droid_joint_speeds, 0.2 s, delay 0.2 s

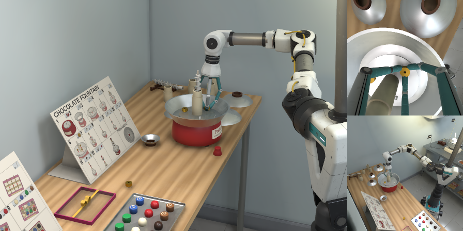R joints 62 123 -65 88 -69 82 15, 257 -698 124, 9 2 -100, -69 72 -5, 17, tips 0 -15 198, 14 4 198, -14 8 199. Torso joints 271. Base. Camera 830 1404 1078, -18 -89 -42, -98 20 0

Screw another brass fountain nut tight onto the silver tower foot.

[0.00, 0.00, 0.00, 0.00, 0.00, 0.00, 0.00, 0.89, 0.000, -0.026, 0.005, 0.036, -0.001, 0.005, -0.025, 0.031, 0.005, 0.000, 0.000, 0.000, 0.00]
